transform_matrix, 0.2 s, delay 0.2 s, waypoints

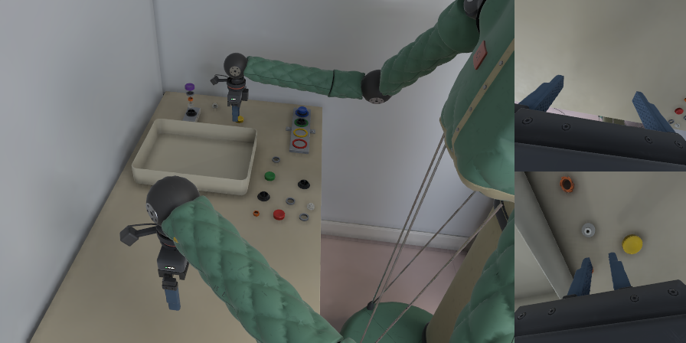R 746 -525 863, -1 0 -100, 0 -100 0, 28. L 717 368 1075, 0 0 -100, 0 -100 0, 110. Base. Camera 543 867 1803, 6 -75 -65, -99 -12 4
right matrix: 1.000 0.002 -0.009 0.746 0.002 -1.000 0.002 -0.525 -0.009 -0.002 -1.000 0.863; gripper: 0.028
left matrix: 1.000 0.000 -0.003 0.717 0.000 -1.000 0.000 0.368 -0.003 0.000 -1.000 1.075; gripper: 0.110
base: 0.000 0.000 0.000

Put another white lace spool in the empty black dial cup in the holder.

right matrix: 1.000 0.002 -0.001 0.785 0.002 -1.000 0.001 -0.513 -0.001 -0.001 -1.000 0.845
left matrix: 1.000 0.000 -0.001 0.716 0.000 -1.000 -0.001 0.369 -0.001 0.001 -1.000 1.075
